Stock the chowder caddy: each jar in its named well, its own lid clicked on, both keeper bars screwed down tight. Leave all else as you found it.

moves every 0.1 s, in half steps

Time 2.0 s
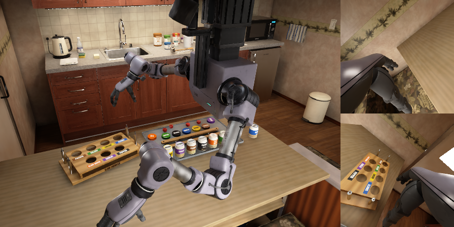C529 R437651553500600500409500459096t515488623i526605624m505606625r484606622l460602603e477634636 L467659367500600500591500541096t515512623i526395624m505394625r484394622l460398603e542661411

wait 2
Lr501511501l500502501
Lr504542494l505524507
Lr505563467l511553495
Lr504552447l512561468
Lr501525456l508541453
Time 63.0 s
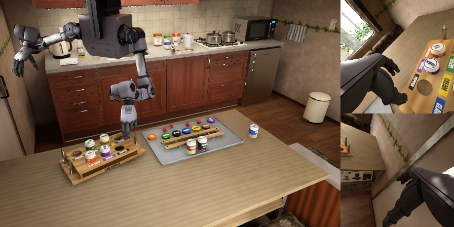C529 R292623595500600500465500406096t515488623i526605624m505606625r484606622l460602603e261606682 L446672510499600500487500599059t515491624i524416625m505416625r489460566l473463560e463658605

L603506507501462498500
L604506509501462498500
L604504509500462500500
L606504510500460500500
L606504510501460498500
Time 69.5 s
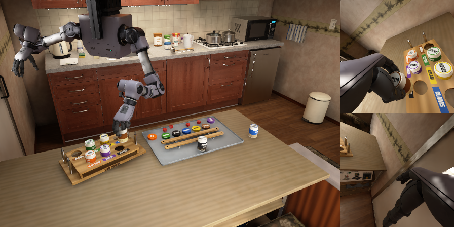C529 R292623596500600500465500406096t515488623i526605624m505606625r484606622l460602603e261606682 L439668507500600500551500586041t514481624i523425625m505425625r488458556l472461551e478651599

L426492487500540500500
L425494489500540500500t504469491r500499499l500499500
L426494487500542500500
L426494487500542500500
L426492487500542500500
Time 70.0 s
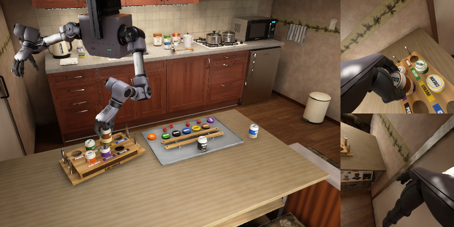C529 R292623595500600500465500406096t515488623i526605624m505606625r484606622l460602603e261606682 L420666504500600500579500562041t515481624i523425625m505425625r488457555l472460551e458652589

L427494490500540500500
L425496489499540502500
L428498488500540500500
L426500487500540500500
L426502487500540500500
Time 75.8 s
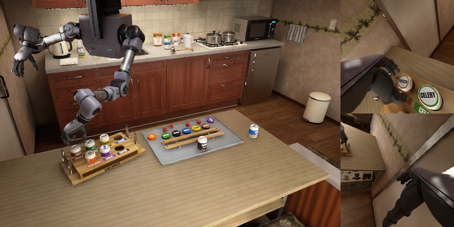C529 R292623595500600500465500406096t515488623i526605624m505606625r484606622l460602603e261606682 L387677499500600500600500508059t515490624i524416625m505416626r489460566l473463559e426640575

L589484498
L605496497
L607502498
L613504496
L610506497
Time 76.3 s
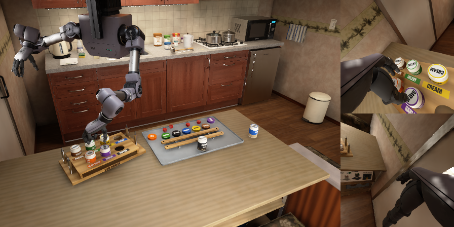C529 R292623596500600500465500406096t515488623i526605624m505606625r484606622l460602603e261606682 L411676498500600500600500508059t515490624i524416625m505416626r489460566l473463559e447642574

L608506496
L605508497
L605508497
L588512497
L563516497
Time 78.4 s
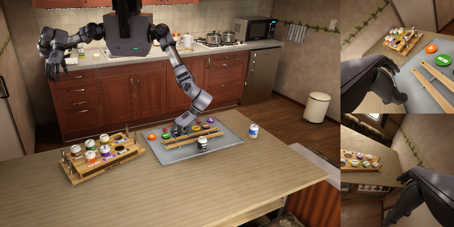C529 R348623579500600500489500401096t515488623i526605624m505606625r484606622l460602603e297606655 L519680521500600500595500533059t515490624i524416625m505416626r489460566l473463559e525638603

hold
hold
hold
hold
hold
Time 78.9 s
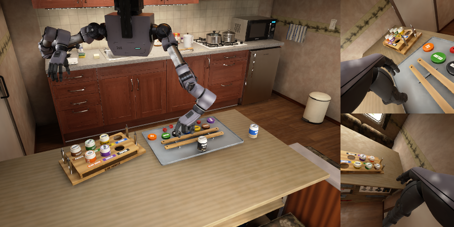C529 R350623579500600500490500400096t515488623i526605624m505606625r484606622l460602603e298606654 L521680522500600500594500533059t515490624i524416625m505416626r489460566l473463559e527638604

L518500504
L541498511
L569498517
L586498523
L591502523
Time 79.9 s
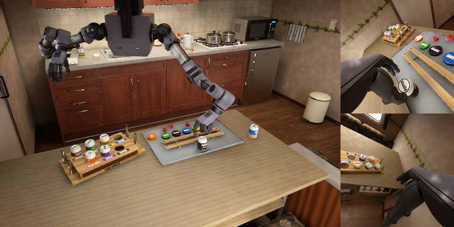C529 R350623579500600500490500400096t515488623i526605624m505606625r484606622l460602603e298606654 L545683528500600500594500533059t515490624i524416625m505416626r489460566l473463559e539631606

L500512500
L500508500
hold
hold
hold
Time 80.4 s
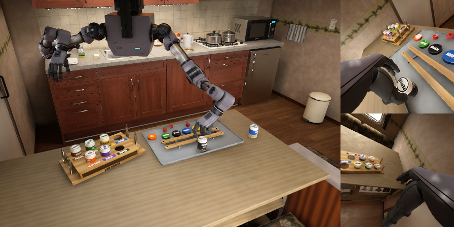C529 R350623579500600500490500400096t515488623i526605624m505606625r484606622l460602603e298606654 L545685528500600500594500533059t515490624i524416625m505416626r489460566l473463559e538631606

L500506500
L500514500
L500524500
L502532501
L502536501
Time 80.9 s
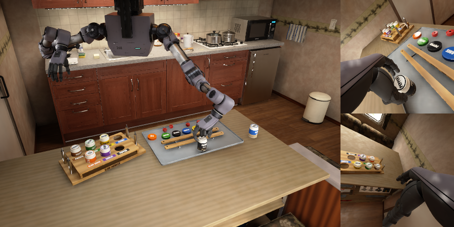C529 R350623579500600500490500400096t515488623i526605624m505606625r484606622l460602603e298606654 L545690528500600500594500533059t515490624i524416625m505416626r489460566l473463559e537631605

L500534500t500499500i500502500m500502500
L498526499t500495500i500505500m500506500
L500518500t500492500i499508500m500509500
Lt500489500i499510500m500511500
Lt500489500i499510500m500506500
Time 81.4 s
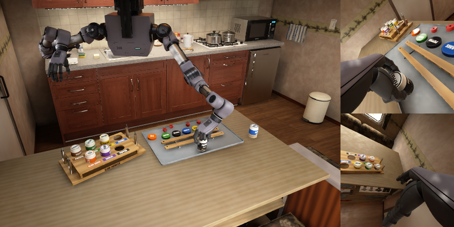C529 R350623579500600500490500400096t515488623i526605624m505606625r484606622l460602603e298606654 L545695528500600500594500533044t515484625i523425626m505424626r489460566l473463559e534631603

L500500500t500502500i500502500m500500499
Lt501489498i500504499m500506498r500500499l500500499
Lt502477495i499510498m500512496r500500497l500500498
Lt503467491i499515497m500516495l500500497
L498498499r500500497
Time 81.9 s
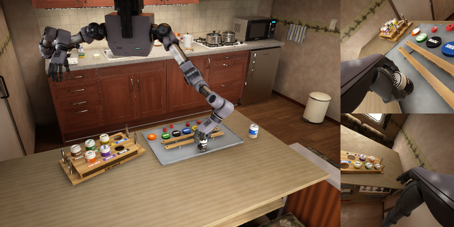C529 R350623579500600500490500400096t515488623i526605624m505606625r484606622l460602603e298606654 L545695528500600500594500533042t515482624i523425625m505425625r489460563l473463557e534631603

L487486498t503468491i499517496m500518495r500500497l500500498
L471474495l500500498
L441466490500504500500r500500497l500500498
L412464485500506500500
L391466482500508500500r500499497l500499498
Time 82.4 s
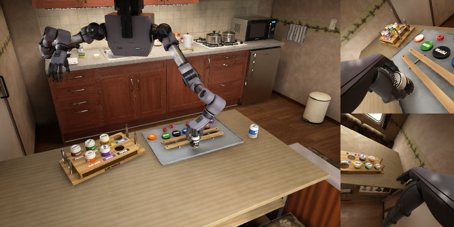C529 R350623579500600500490500400096t515488623i526605624m505606625r484606622l460602603e298606654 L531688525501600500595499531041t515482624i523426625m505425626r489460559l473463554e532636606

L387472482500508500500
L385478481499508502500
L385480481501508503500r500499498l500499498
L381480481501510503500
L383480480500510500500
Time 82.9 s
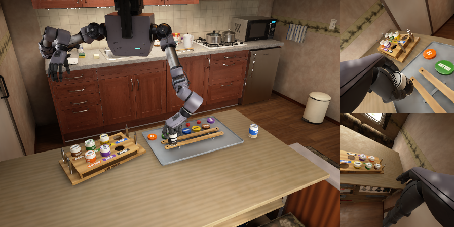C529 R350623579500600500490500400096t515488623i526605624m505606625r484606622l460602603e298606654 L501683521500600500597500523041t515482624i523426625m505425626r488458556l473461552e516642603

L385482481500510500500
L385482481500508500500r500499499l500499499
L385482481500508500500
L384482483500508500500
L385482481500510500500
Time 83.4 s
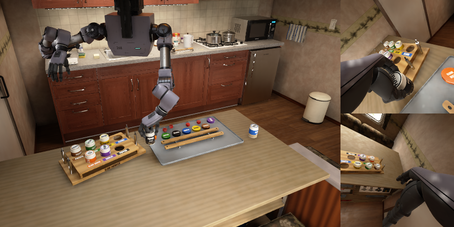C529 R350623579500600500490500400096t515488623i526605624m505606625r484606622l460602603e298606654 L471678517500600500599500516041t515482624i523426625m505425626r488457555l472460551e493642597

L381482479500510500500
L381484479500510500500
L385488481500508500500
L389494483499506502500
L397502484499504502500
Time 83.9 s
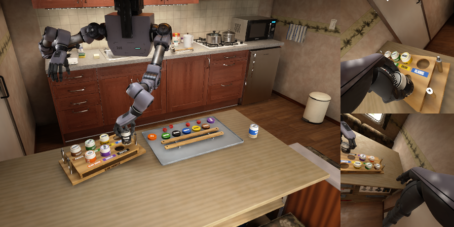C529 R350623579500600500490500400096t515488623i526605624m505606625r484606622l460602603e298606654 L442675513500600501600500508041t515482624i523426625m505425626r488457555l472460551e472634591

L430516489
L461526495
L487528498498500499500
L498518499
L500508500
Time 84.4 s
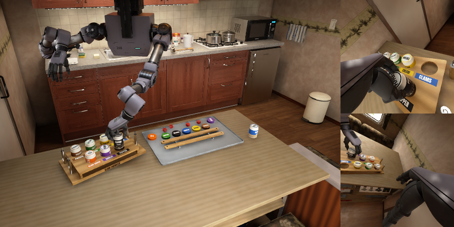C529 R350623579500600500490500400096t515488623i526605624m505606625r484606622l460602603e298606654 L434680512500600500600500508041t515482624i523426625m505425626r488457555l472460551e466630589

hold
hold
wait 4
L502502501
L502506501
L502508501
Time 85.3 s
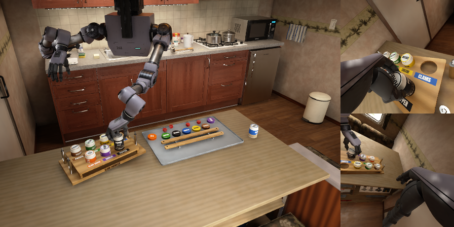C529 R350623579500600500490500400096t515488623i526605624m505606625r484606622l460602603e298606654 L434682512500600500600500508041t515482624i523426625m505425626r488457555l472460551e466630590

L500510500
L500514500
L500518500
L500520500
L500524500
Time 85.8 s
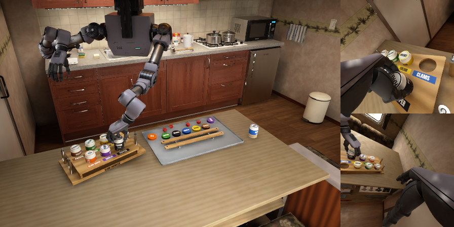C529 R350623579500600500490500400096t515488623i526605624m505606625r484606622l460602603e298606654 L434686512500600500600500508041t515482624i523426625m505425626r488457555l472460551e467630589

L500526500
L500524500
L500518500
L501512498
hold
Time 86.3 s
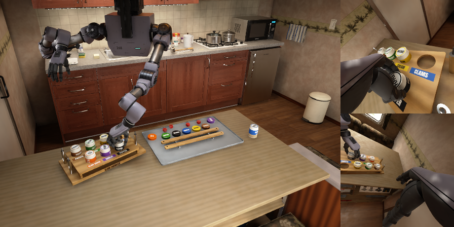C529 R350623579500600500490500400096t515488623i526605624m505606625r484606622l460602603e298606654 L434691512500600500600500508041t515482624i523426625m505425626r488457555l472460551e467629589

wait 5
L497500501
hold
hold
hold
Lt502475494i499513497m500513496
Lt501491499i500504499m500505499
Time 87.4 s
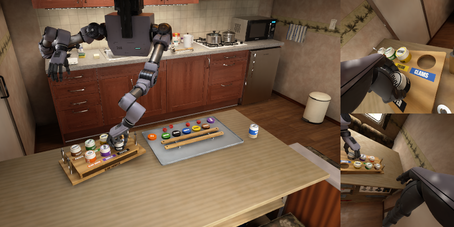C529 R350623579500600500490500400096t515488623i526605624m505606625r484606622l460602603e298606654 L434691512500600500600500508041t515482624i523426625m505425626r488457555l472460551e467629589

Lt500501500i500499500m500499500
hold
Li500499500m500499500
Lt500500499i500499500m500499500
Lt500502500i500497500m500497500
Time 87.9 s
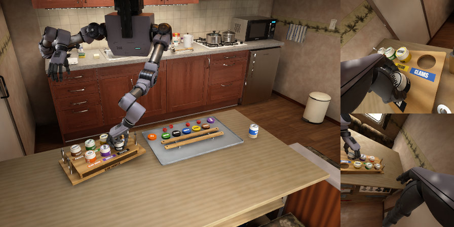C529 R350623579500600500490500400096t515488623i526605624m505606625r484606622l460602603e298606654 L434691512500600500600500508046t515485624i523424625m505423626r488457555l472460551e467629589

Lt500506500i501494500m500494500r500501503l500501502
Lt500507500i501492500m500493499r500503506l501502505
Lt500504500i500495500r500503507l501503506
Lr500502506l500502505
Lr500500505l500500504
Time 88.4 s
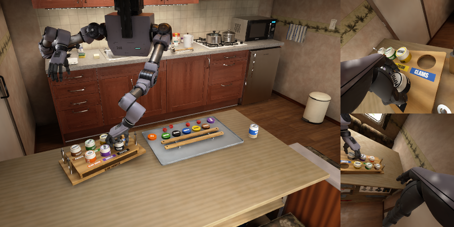C529 R350623579500600500490500400096t515488623i526605624m505606625r484606622l460602603e298606654 L434691512500600500600500508060t515491624i524416625m505416625r489460562l473463556e467629589

hold
hold
L500498500t500499500r500500501l500500501
hold
L500494500
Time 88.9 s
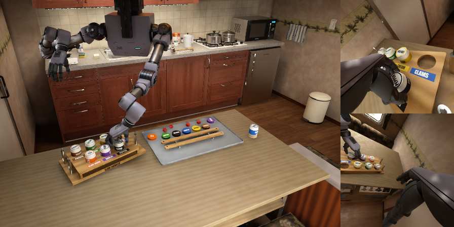C529 R350623579500600500490500400096t515488623i526605624m505606625r484606622l460602603e298606654 L434691512500600500600500508059t515490624i524416625m505416625r489460566l473462559e467629589

L500474500
L503452499
L519432492
L543426485500496500500
L576436474500488500500
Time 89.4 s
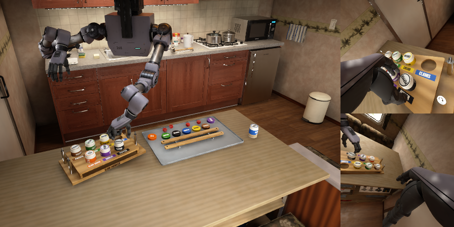C529 R350623579500600500490500400096t515488623i526605624m505606625r484606622l460602603e298606654 L438678510500600499600500509059t515490624i524416625m505416625r489460566l473462559e468630589

L598462471502480501500
L611486471502476501500
L616498471500474500500
L618504474501474498500
L619506479501472498500
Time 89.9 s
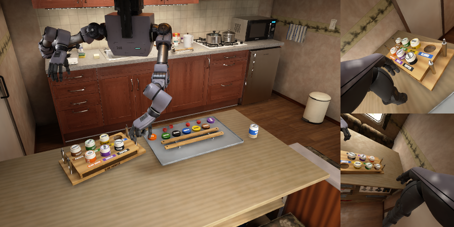C529 R350623579500600500490500400096t515488623i526605624m505606625r484606622l460602603e298606654 L469673502500600500595500531059t515490624i524416625m505416625r489460566l473462559e485631586

L615504481500472500500
L615506486500472500500
L620504490500472500500
L620504495500472500500
L620504499498472499500
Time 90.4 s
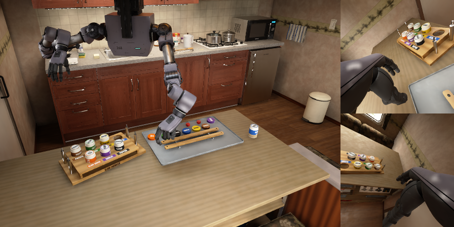C529 R350623579500600500490500400096t515488623i526605624m505606625r484606622l460602603e298606654 L499675499500600501584500554059t515490624i524416625m505416625r489460566l473462559e503631587

L618504503498470499500
L619506510500470500500
L618506513500470500500
L618504518500470500500
L613504522500470500500
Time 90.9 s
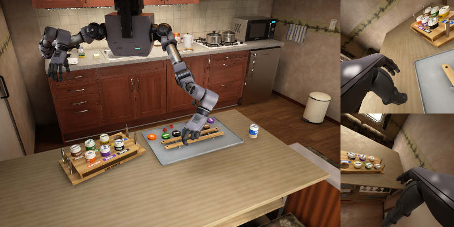C529 R350623579500600500490500400096t515488623i526605624m505606625r484606622l460602603e298606654 L530676501499600500567500575059t515490624i524416625m505416625r489460566l473462559e521630593

L617504529500470500500
L613506533500470500500
L613506538499470497500
L613504542499470497500
L610504548500470500500
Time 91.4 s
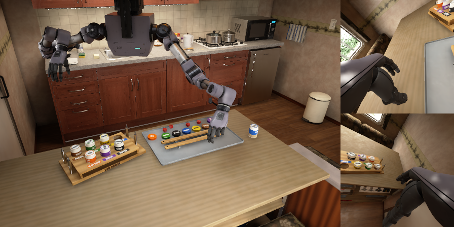C529 R350623579500600500490500400096t515488623i526605624m505606625r484606622l460602603e298606654 L559677510500600500544500590059t515490624i524416625m505416625r489460566l473462559e537629603

L608504553500470500500
L601506557500470500500
L602506561500470500500
L600504565500472500500
L596504568500472500500
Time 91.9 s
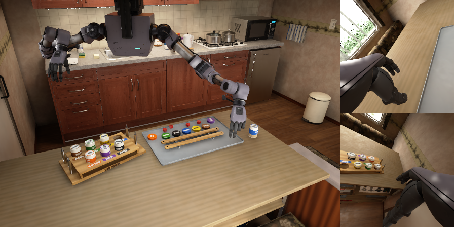C529 R350623579500600500490500400096t515488623i526605624m505606625r484606622l460602603e298606654 L586678525500600500520500598059t515490624i524416625m505416625r489460566l473462559e552625617

L595504571500472500500
L593504575500472500500
L591504578501472498500
L588506581501472498500
L583508581500474500500
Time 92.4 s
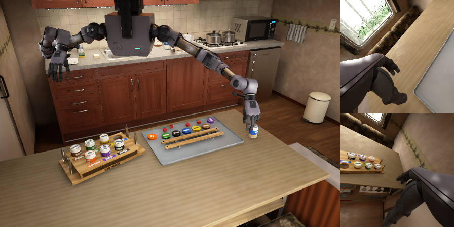C529 R350623579500600500490500400096t515488623i526605624m505606625r484606622l460602603e298606654 L609679545500600500495500600059t515490624i524416625m505416625r489460566l473462559e565616634

L581508582500476500500
L572508581500482500500
L563512572500490500500
L543518549
L522522528
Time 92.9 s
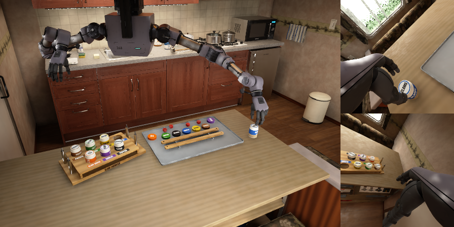C529 R350623579500600500490500400096t515488623i526605624m505606625r484606622l460602603e298606654 L625682561499600500484500599059t515490624i524416625m505416625r489460566l473462559e570607641

L506522512
L503520504
L501512498
L500508500
hold
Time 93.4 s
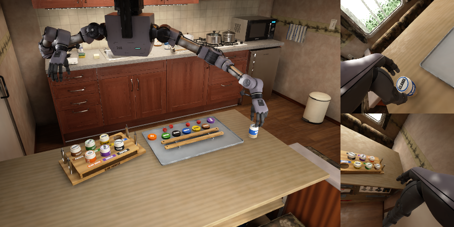C529 R350623579500600500490500400096t515488623i526605624m505606625r484606622l460602603e298606654 L626686562499600500484500599059t515490624i524416625m505416625r489460566l473462559e569610639

hold
hold
L500506500
L498514499
L498524499
L501532498
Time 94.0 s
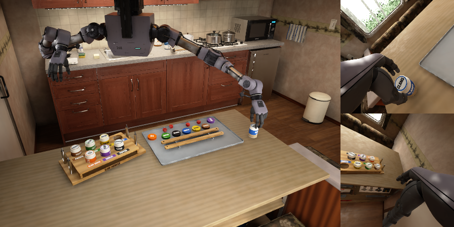C529 R350623579500600500490500400096t515488623i526605624m505606625r484606622l460602603e298606654 L626689563500600500484500599059t515490624i524416625m505416625r489460566l473462559e567613638

L501534498
L498534499t500498500i500502500m500502500
L500526500t500495500i500505500m500505500
L500518500t500491500i499508500m500508500
L500508500t500489500i499510500m500510500
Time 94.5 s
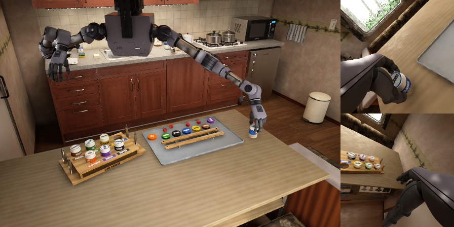C529 R350623579500600500490500400096t515488623i526605624m505606625r484606622l460602603e298606654 L626696562499600500484500599050t515486624i523421625m505420625r489460566l473462559e563618630

Lt500493500i499507500
Lt501493499i500503499m500502499r500500499
Lt502481496i500507498m500506498r500500497l500500498
Lt503469491i499512497m500512496
Lt503471492i499514497r500500497l500500497
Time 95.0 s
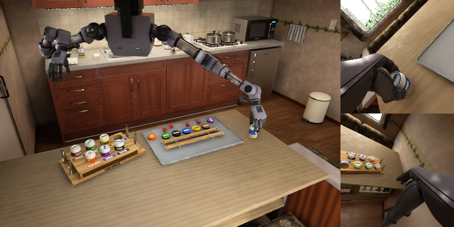C529 R350623579500600500490500400096t515488623i526605624m505606625r484606622l460602603e298606654 L626696562500600500484500599043t515481624i523424625m505423625r489460563l473462558e563618630

L501496498t503470492i499518497m500517496r500500497
L497484496l500500498
L491468491m500517495r500500497l500500498
L469454477500506500500t503469491m500516495r500499497l500500498
L444448458500514500500
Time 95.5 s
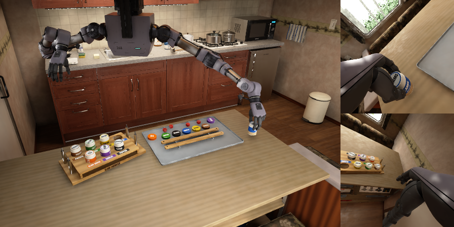C529 R350623579500600500490500400096t515488623i526605624m505606625r484606622l460602603e298606654 L621689559500600500486500599042t515481624i523425625m505424625r488459559l473462554e566615637

L424454446500522500500r500499498l500499498
L414464444500530500500
L405472444499534502500r500499498l500499498
L404478450499534502500
L400484455499536502500
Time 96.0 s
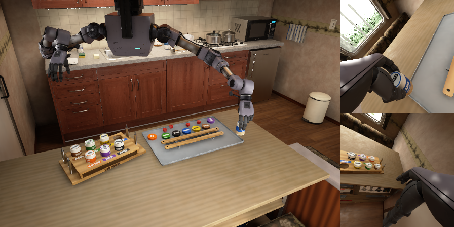C529 R350623579500600500490500400096t515488623i526605624m505606625r484606622l460602603e298606654 L598681546500600501514499599042t515481624i523425625m505424625r488458556l473461552e568613640

L399488461499536502500r500499499l500499499
L397488469500538500500
L393486474500538500500
L393488483499538502500
L391488488499538502500
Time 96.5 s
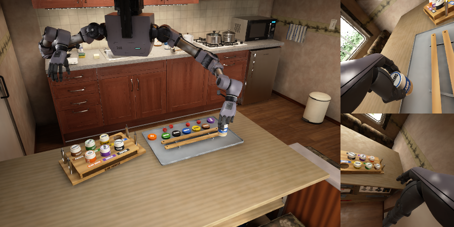C529 R350623579500600500490500400096t515488623i526605624m505606625r484606622l460602603e298606654 L570678540500600500546500589042t515481624i523425625m505424625r488457555l472460551e565618638

L391488497499538502500
L390488503500538500500
L390488512502538501500
L390490517501536503500
L394490523501534503500
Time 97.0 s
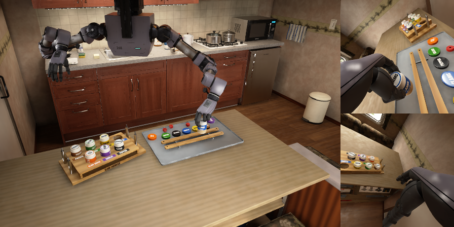C529 R350623579500600500490500400096t515488623i526605624m505606625r484606622l460602603e298606654 L545675542500600500570500571042t515481624i523425625m505424625r488457555l472460551e561625638

L398494529500534500500
L400496534500528500500
L408500536501520503500
L430504531501510503500
L455508521
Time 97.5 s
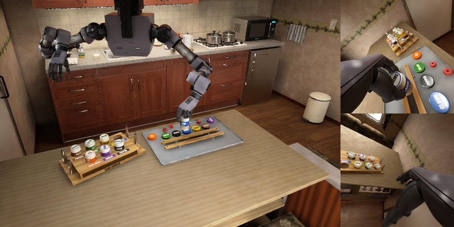C529 R350623579500600500490500400096t515488623i526605624m505606625r484606622l460602603e298606654 L520675551500600500584500555042t515481624i523425625m505424625r488457555l472460551e555633641

L480506510
L492502503
hold
hold
B500499500
B503492500
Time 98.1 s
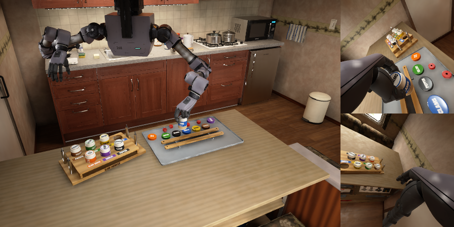C529 R350623579500600500490500400096t515488623i526605624m505606625r484606622l460602603e298606654 L518676552500600500584500555042t515481624i523425625m505424625r488457555l472460551e554635642

B507480500
B512465500
B516453500
B519445500
B521442500
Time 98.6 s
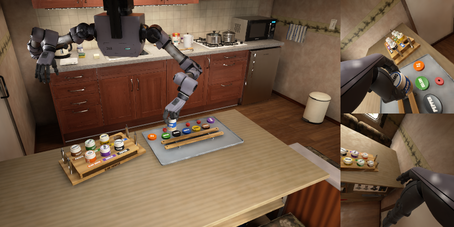C529 R332623574500600500490500400096t515488623i526605624m505606625r484606622l460602603e279606650 L500676547500600500584500555042t515481624i523425625m505424625r488457555l472460551e535634638

B520443500
B518449500
B515457500
B511470500
B505485500
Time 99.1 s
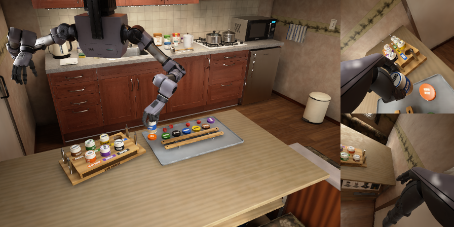C529 R307622568500600500490500400096t515488623i526605624m505606625r484606622l460602603e254606643 L475676541500600500584500555042t515481624i523425625m505424625r488457555l472460551e510635631

hold
hold
hold
hold
hold
